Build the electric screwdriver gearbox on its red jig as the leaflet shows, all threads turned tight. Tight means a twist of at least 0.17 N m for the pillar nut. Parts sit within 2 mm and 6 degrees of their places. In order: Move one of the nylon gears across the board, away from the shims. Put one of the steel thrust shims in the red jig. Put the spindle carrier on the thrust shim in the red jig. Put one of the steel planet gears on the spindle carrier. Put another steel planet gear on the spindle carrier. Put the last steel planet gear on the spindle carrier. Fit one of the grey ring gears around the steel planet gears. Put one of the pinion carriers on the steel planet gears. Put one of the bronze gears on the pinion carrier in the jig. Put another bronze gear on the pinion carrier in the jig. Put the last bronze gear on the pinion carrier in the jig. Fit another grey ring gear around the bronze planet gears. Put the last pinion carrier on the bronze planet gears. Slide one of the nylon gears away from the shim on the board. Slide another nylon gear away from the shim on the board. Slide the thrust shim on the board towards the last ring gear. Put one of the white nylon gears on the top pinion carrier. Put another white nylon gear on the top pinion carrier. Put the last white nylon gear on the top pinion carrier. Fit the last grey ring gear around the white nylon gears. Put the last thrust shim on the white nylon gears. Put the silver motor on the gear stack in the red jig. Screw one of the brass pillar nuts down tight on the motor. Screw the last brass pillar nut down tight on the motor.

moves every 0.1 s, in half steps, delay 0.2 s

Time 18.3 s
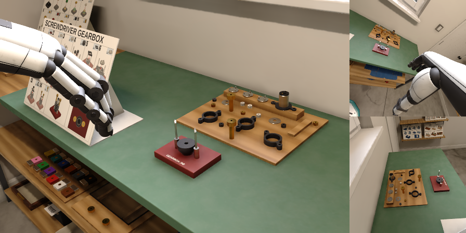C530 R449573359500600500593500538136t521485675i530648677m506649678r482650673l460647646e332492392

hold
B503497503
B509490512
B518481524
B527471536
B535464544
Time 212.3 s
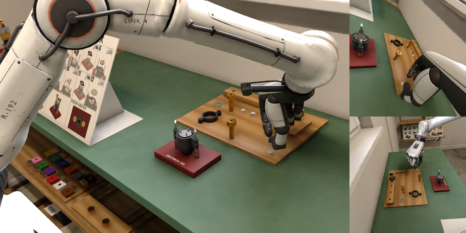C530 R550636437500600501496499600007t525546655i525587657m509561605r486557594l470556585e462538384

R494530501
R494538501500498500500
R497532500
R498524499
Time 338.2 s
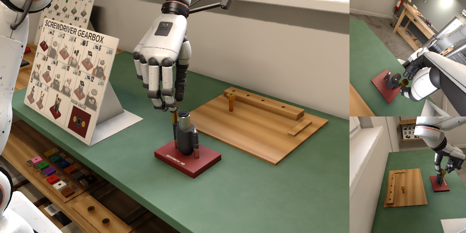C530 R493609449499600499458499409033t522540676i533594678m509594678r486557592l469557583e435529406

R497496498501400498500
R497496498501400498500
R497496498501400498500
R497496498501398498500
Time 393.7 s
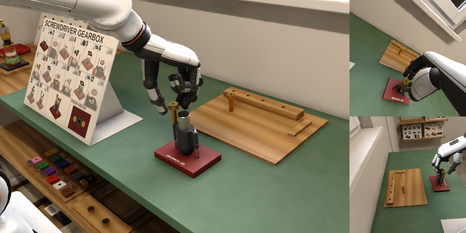C530 R492611448500600500585500552033t520540677i534594678m509593678r486556590l469556582e393517361

Rr499501502l500499501
R501492498
R501484498
R498484499500488500500r500500501
R498494499500470500500
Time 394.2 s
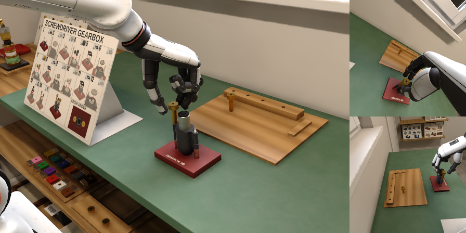C530 R493611448500600500585500553033t521540677i534594678m509593678r486557593l470556584e393517361

R501500498502462501500
R502500497502462501500
R501498498502460501500
R501498498502456501500
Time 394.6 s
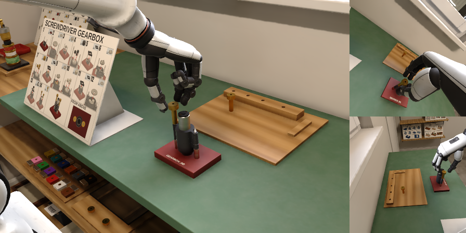C530 R492609448501600500574500567033t521540677i534594678m509594678r486557594l469555585e393517362

R503500500502456501500
R501500498502456501500
R501500498502450501500
R501500498502442501500
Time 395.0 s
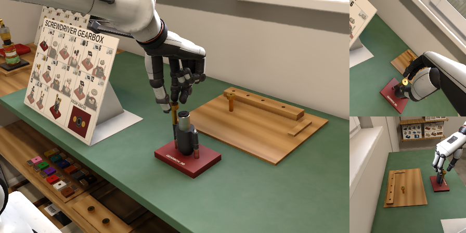C530 R493609448501600500550500587033t521540677i534594678m509594678r486557594l469555585e396516366

R503502500502438504500
R502504501502438504500
R502506501500440503500
R501506498500460503500
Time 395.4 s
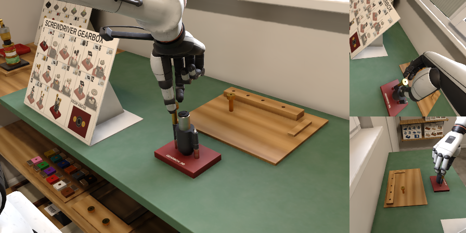C530 R493609448501600501515499599033t521540677i534594678m509594678r486557594l469555585e406516372

hold
R498500499499498502500
hold
hold
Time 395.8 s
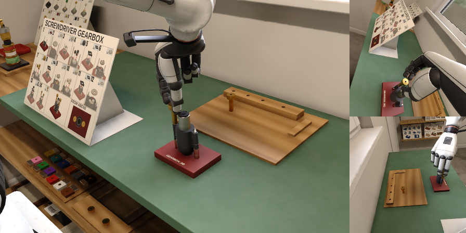C530 R493610448500600502480499598033t521540677i534594678m509594678r486557594l469555585e415516376

R498502499
R498504499t501502500i500497500m500499500
R498504499t501505500i500494500m500495500
Ri500494500
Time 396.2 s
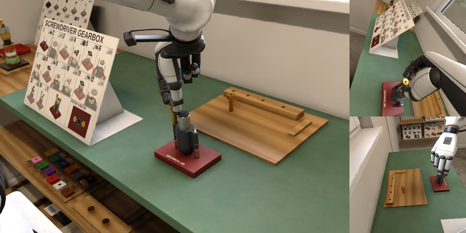C530 R493610448500600501480499598033t521540677i534594678m509594678r486557594l469555585e415516376

Rt500505500i500494500m500495500
Rt500504500i500494500m500495500
Rt500504500i500497500m500495500
Rt500505500i500499499m500495500
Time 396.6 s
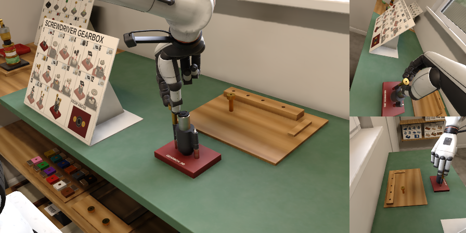C530 R493611448500600501480499598022t521544677i534587678m509588678r486557594l469555585e416516376

Rt501507498i499494498m500497498r500501499l501500499
Rt502518494i498488496m499493496r500501496l501501496
Rt502524491i497485495m499489494r500500496
R501500498t502519494i498489497m500492497r500500496l501501496
Ri498488496m500492497r500500496l501501497
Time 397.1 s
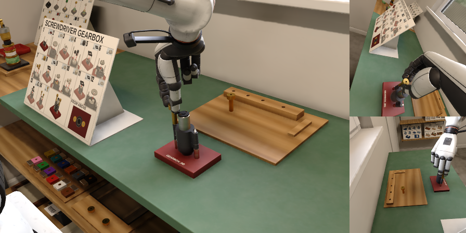C530 R493611448500600501480499598016t521548676i534584678m509585677r486557592l470556583e415516376

Rr500501496l501501497
R498500499500522500500r500501496l500501497
R498500499500550500500r500501496l500501497
R498500499500564500500t503521493i497487496m500492497r500501496l500501497
